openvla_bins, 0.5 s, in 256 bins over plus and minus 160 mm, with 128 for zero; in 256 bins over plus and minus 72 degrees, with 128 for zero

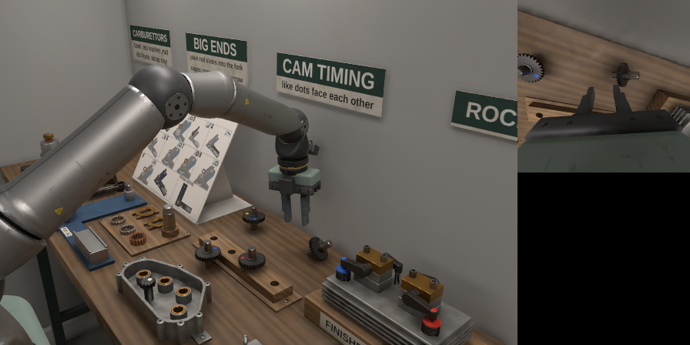R 89 107 1072, 8 94 33, 85 11 -51, 34. Camera 597, -1 -93 -38

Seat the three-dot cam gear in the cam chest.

141 129 122 99 75 85 79
